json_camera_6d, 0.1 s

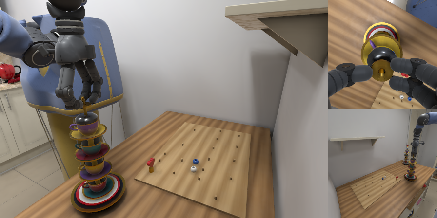R -217 -12 482, 1 94 35, 9 -35 93, 24, tips 0 -26 159, 15 21 160, -15 22 161. Base. Camera 475, -1 -94 -35
{"arm": {"position": [-0.217, -0.012, 0.482], "rotation": [-0.996, -0.018, 0.090, 0.091, -0.349, 0.933], "gripper": 0.024, "thumb": [0.000, -0.026, 0.159], "index": [0.015, 0.021, 0.160], "middle": [-0.015, 0.022, 0.161]}, "base": [0.000, 0.000, 0.000]}

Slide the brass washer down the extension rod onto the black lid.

{"arm": {"position": [-0.217, 0.005, 0.488], "rotation": [-0.996, -0.016, 0.091, 0.091, -0.349, 0.933], "gripper": 0.009, "thumb": [0.000, -0.022, 0.157], "index": [0.015, 0.016, 0.158], "middle": [-0.015, 0.019, 0.159]}, "base": [0.000, 0.000, 0.000]}
